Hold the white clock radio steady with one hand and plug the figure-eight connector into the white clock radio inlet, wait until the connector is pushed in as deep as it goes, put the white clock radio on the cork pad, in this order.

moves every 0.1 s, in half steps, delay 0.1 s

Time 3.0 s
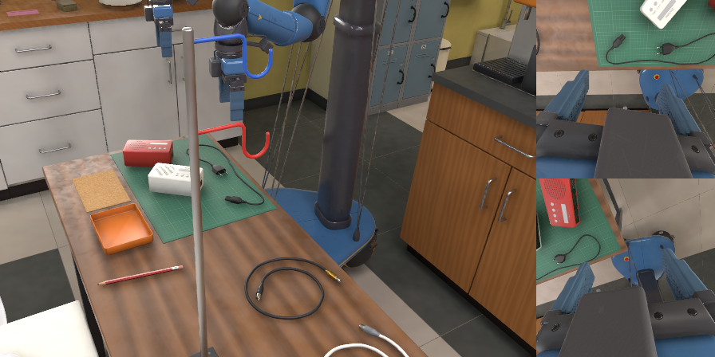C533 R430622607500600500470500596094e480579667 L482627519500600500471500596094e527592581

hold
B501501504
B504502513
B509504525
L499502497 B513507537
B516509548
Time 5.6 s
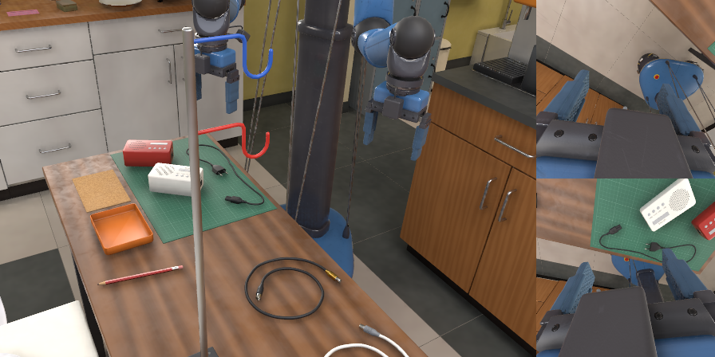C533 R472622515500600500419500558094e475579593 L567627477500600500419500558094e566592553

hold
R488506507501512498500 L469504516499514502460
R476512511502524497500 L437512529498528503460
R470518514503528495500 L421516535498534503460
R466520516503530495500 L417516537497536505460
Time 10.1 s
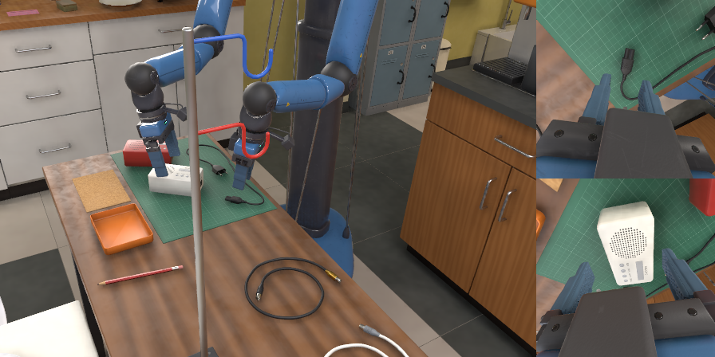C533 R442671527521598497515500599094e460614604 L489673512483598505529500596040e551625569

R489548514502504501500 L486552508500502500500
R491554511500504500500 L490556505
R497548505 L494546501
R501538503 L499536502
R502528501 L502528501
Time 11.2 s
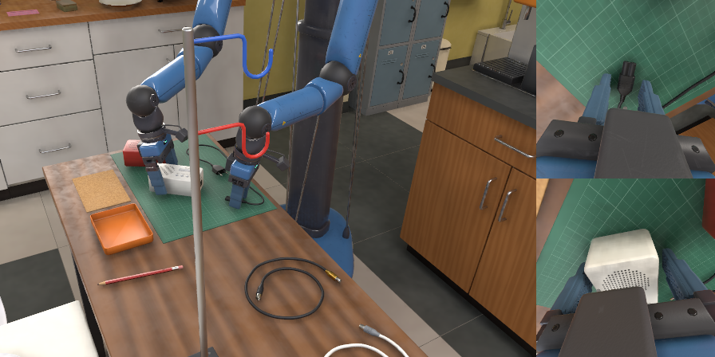C533 R440686530520598497517500598094e459614604 L486688513484598505530500595040e550625569

R502498501500500500460
R500500500500500500460
R500500500500500500490
R500500500500500500490
R500500500500500500490
hold
hold
R500502500
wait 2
L488480511500496500500
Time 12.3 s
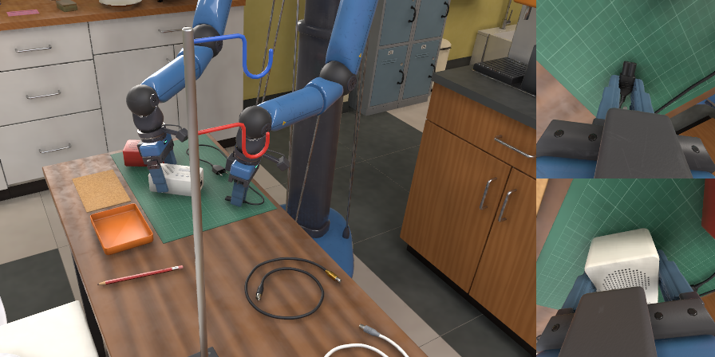C533 R440685530520598497517500598074e459614604 L486688513483598505530500595019e550625569

L474462526500492500500
L465472537500486500500
L457494541500482500500
L460506534500486500500
L467510522
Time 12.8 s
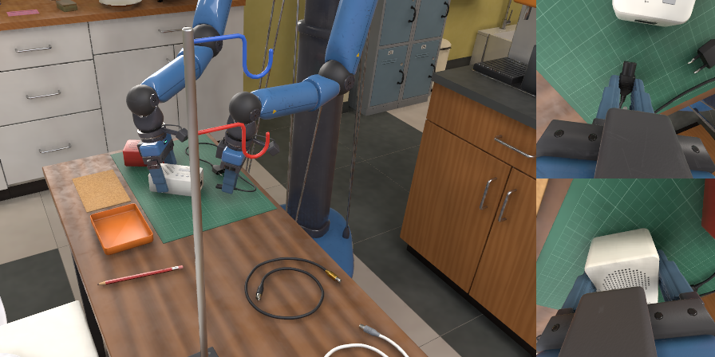C533 R440685530520598497517500598074e459614604 L479683521483599503520500598019e549625571

L480508509
L493502503
hold
hold
L493500500
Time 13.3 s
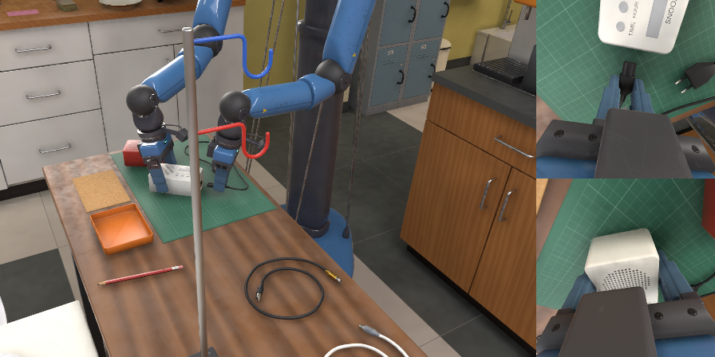C533 R440685530520598497517500598074e459614604 L474684524483598503518500598019e547625571

L483500501
L483498501
L486500503
L486500503
L486498500
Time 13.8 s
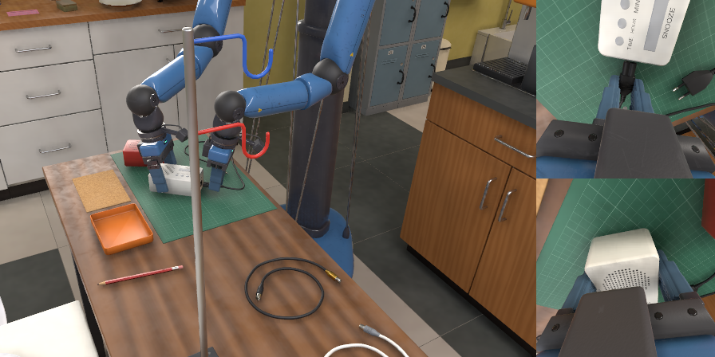C533 R440685530520598497517500598074e459614604 L471684524483599503517500598019e545624570

L486498500502500501500
L486500503
L489500502
hold
hold
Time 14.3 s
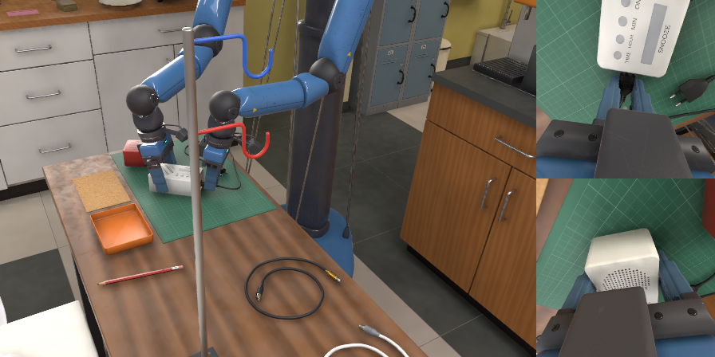C533 R440685530520598497517500598074e459614604 L468684525483598503517500598019e543623569

hold
L492500502
L485500502
L481500504
L479500503
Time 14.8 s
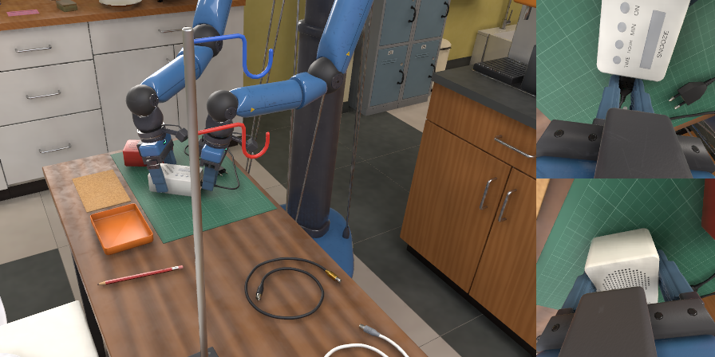C533 R440685530520598497518500598074e459614604 L467684525483599503517499598019e542623569

L478500505
L478500505
hold
hold
hold
hold
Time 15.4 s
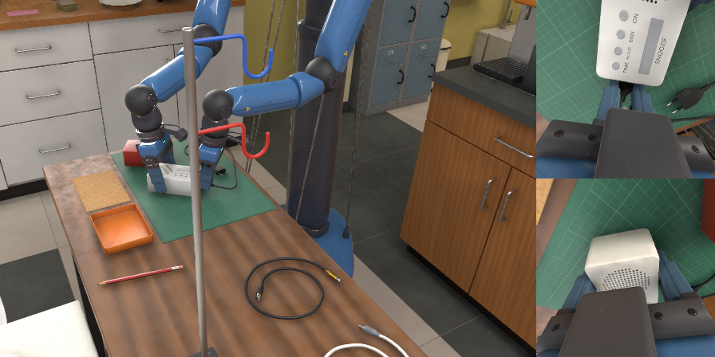C533 R439685530520598497517500598074e458614604 L465684525484599503517500599019e540622568

L494500501
L503500499
L508498498
L513498499
hold
hold
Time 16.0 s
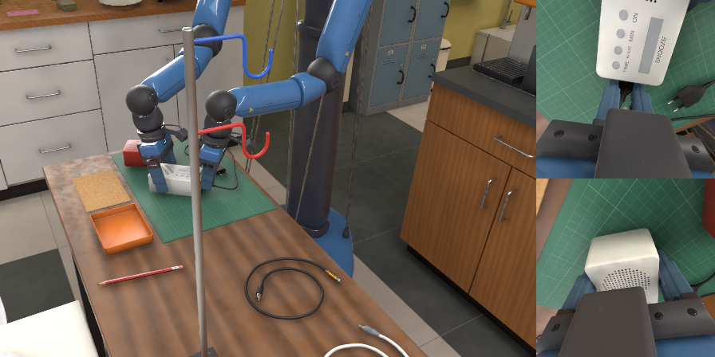C533 R440685530521598497517500598074e459614604 L466684525482598503517500598019e542623569

hold
hold
L502498501
L500498500500500500521
hold
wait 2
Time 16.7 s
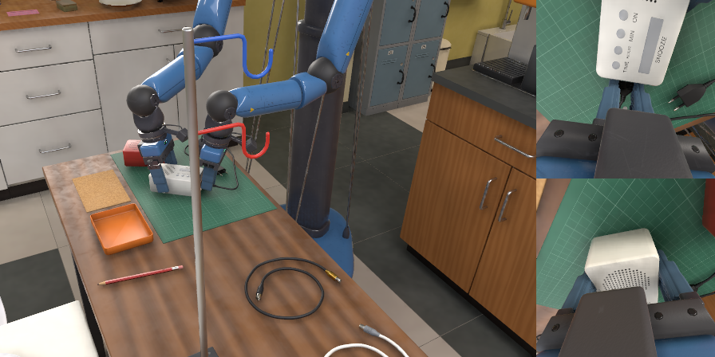C533 R440685530521598497517500598074e459614604 L466684525483598503517500598019e542623569

L499500502
hold
L500496500
L509468496
L522438495
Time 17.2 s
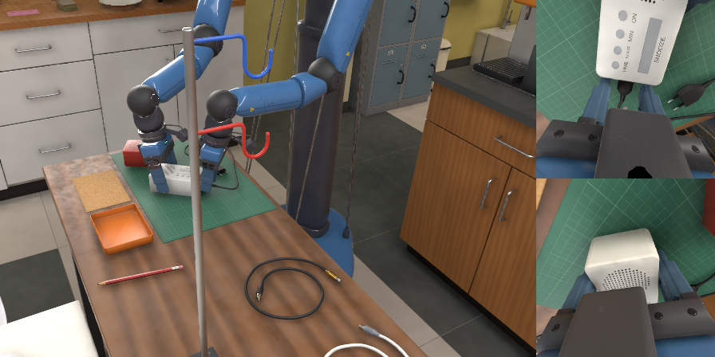C533 R440685530520598497517500598074e459614604 L466683525482598503517500598040e542623569

L542426494
L559430490
L564444489
R496498500 L560458488
R486470500500504500500 L536476492
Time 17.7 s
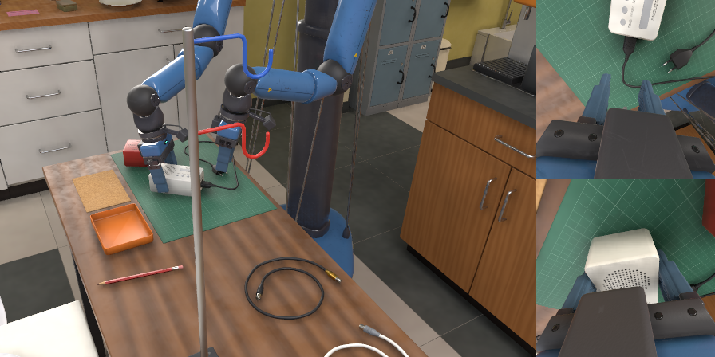C533 R440685530520598497517500598074e459614604 L479666523482598503517500598040e549625571

R471442501500512500500
R452444498498526499500
R435462499500540500500
R416480498500548500500 L502500501
R400492498500552500500
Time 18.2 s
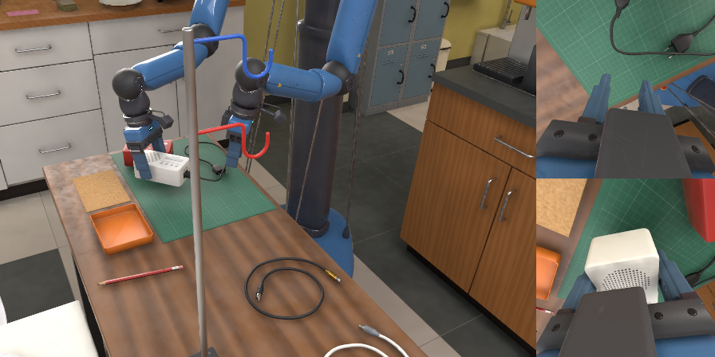C533 R430675529519598493536500593074e455613605 L483663522482598503517500598040e551625572

R391498500500552500500
R394498499500552500500
R407506500500548500500
R426514500499542502500
R451528499499526502500
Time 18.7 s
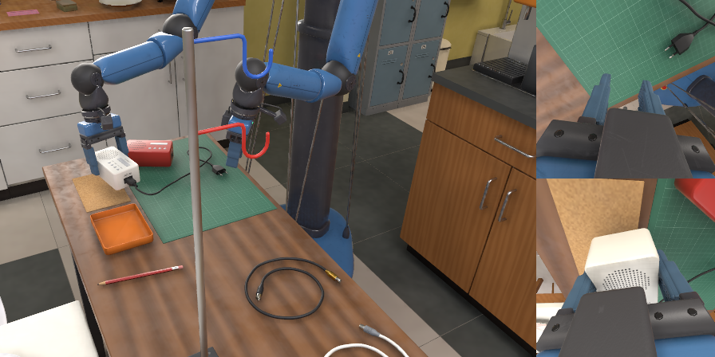C533 R402675529514598485576499565074e442605601 L483663522483598503517500598040e551625572

R472540499497512501500
R488540500
R496530500499502502500
R500514500
hold
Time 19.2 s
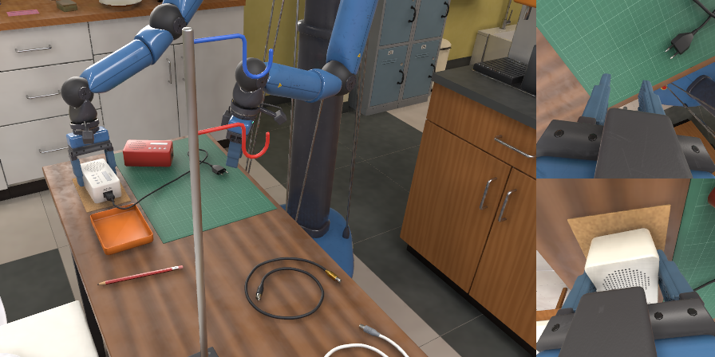C533 R394685529511598483585500553075e435598596 L483663522483598503517500598040e551625572

hold
R502504501500500500520
hold
hold
hold
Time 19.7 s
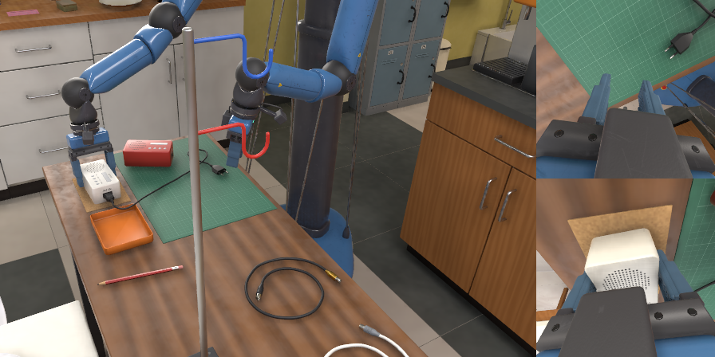C533 R394685529511598483585500553074e435598596 L483663522482598503517500598040e551625572

hold
hold
R500484500
R500462500
R503442499
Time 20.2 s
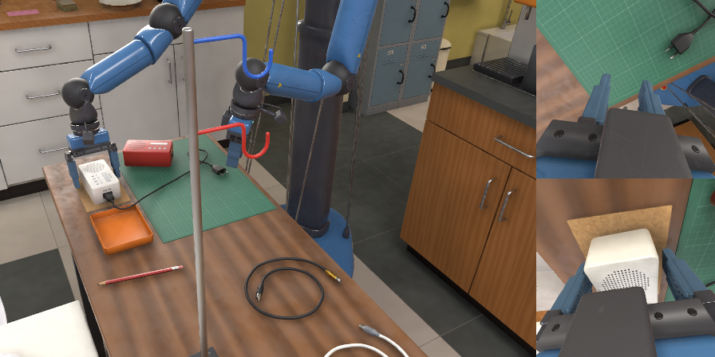C533 R394684529511598483585500553094e435599597 L483663522482598503517500598040e551625572

R507428497
R515428488
R529440476501500498500
R537450469
R535460470
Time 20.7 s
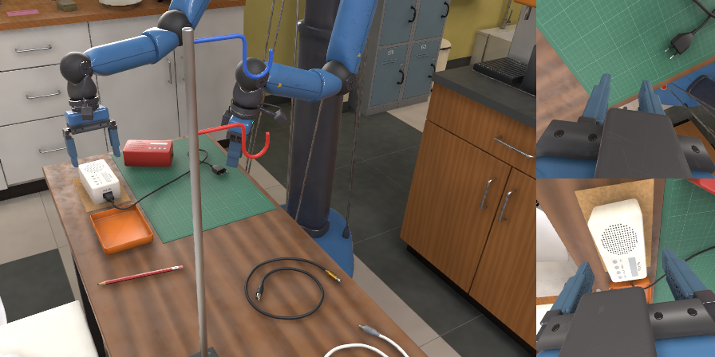C533 R397667526511598483585500553094e440604599 L483663522482598503517500598040e551625572

R526472478
R513486491
hold
R500500500
hold
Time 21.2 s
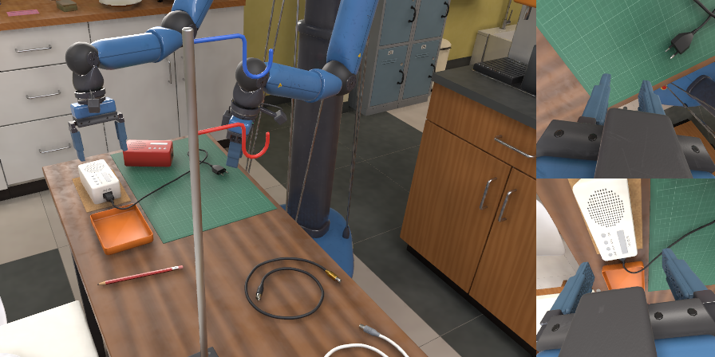C533 R403661522511598483585500553094e442603597 L483663522482598503517500598040e551625572

hold
hold
hold
hold
hold
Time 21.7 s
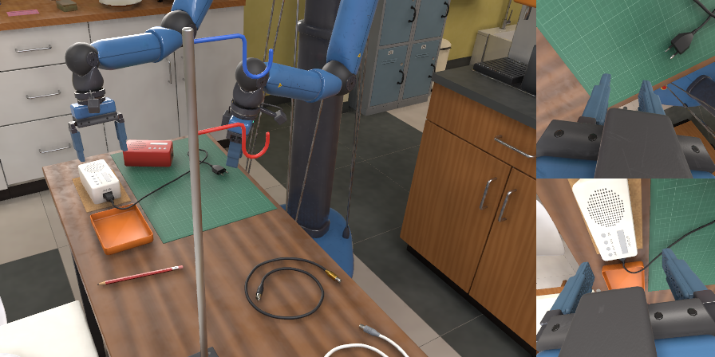C533 R403661522511598483585500553094e442603597 L483663522482598503517500598040e551625572

hold
hold
hold
hold
hold
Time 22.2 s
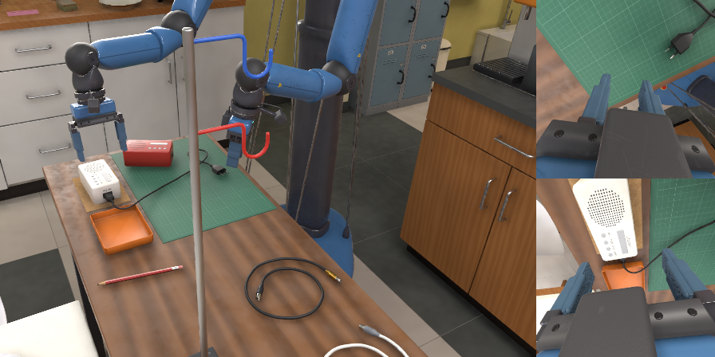C533 R403661522511598483585500553094e442603597 L483663522482598503517500598040e551625572

done
